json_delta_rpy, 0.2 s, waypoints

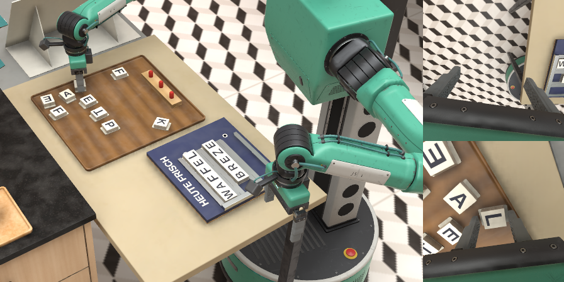R 672 -337 26, 0 0 -100, -19 -98 0, 49. L 453 530 252, -1 0 -100, 0 -100 0, 110. Base. Camera 1032 1350 1421, -32 -65 -69, -91 40 4

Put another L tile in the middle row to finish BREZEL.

{"right": {"position": {"x": 0.1, "y": -0.3, "z": 0.7}, "rotation": {"roll": -0.1, "pitch": 0.2, "yaw": 0.8}, "grip": 0.25}, "left": {"position": {"x": 0.2, "y": 0.6, "z": -0.4}, "rotation": {"roll": -0.3, "pitch": -0.4, "yaw": 0.0}}, "base": {"forward": 0.0, "left": 0.1, "turn_left": 0.0}}
